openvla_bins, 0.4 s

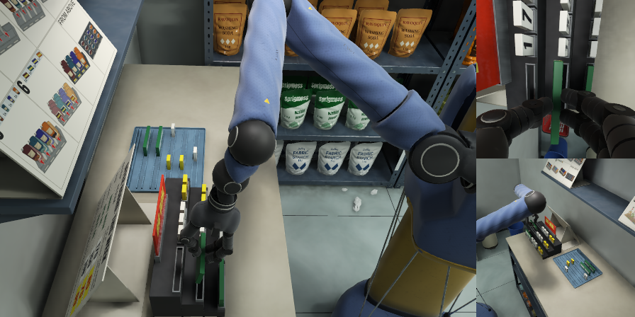R -86 226 988, -27 73 63, 96 19 19, 7, tips 0 -14 176, 15 15 178, -15 16 178. Base. Camera 1037, 5 -71 -70

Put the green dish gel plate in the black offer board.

127 153 139 127 128 129 0 128 128 128 128 128 128 128 128 128 128 128 128
